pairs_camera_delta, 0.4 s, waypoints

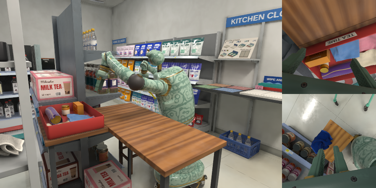R 21 -110 1860, -7 95 32, 99 10 -7, 21. L -279 -34 1115, -31 95 9, 2 10 -99, 101. Base. Camera 374, 2 -98 -20

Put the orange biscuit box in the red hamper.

R: position x=+0 y=+0 z=+0 | L: position x=+24 y=-1 z=-9 rotation rx=-0.2 ry=-15.3 rz=-0.1 grip=+9 | base forward=+0 left=+0 turn_left=+0.0
